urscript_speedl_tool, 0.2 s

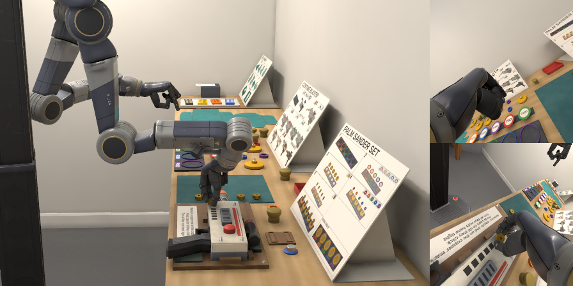R -1 550 1383, 0 100 -1, -45 1 89, 16, tips 17 32 124, 24 62 124, 7 64 125, -10 43 56, -22 42 51. L -128 394 1843, 64 76 4, -76 64 -4, 0, tips 21 -44 80, 17 -48 124, 6 -44 74, -10 -40 66, -22 -39 59. Base. Camera 614, 0 27 96, 100 -1 0

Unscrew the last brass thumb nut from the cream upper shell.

speedl(in_tool([0.000, 0.000, 0.002, -0.01, 0.00, 2.22]), a=5) # right
rq_move(210) # right
set_thumb([0.012, -0.051, 0.011]) # right
set_index([-0.001, 0.020, 0.002]) # right
set_middle([0.002, 0.027, 0.004]) # right
set_ring([0.000, -0.009, 0.000]) # right
set_little([0.000, 0.000, 0.000]) # right
speedl(in_tool([0.000, 0.000, 0.000, 0.00, 0.00, 0.00]), a=5) # left
rq_move(255) # left
set_thumb([0.000, 0.000, 0.000]) # left
set_index([0.000, 0.000, 0.000]) # left
set_middle([0.000, 0.000, 0.000]) # left
set_ring([0.000, 0.000, 0.000]) # left
set_little([0.000, 0.000, 0.000]) # left
set_base([0.000, 0.000, 0.00])
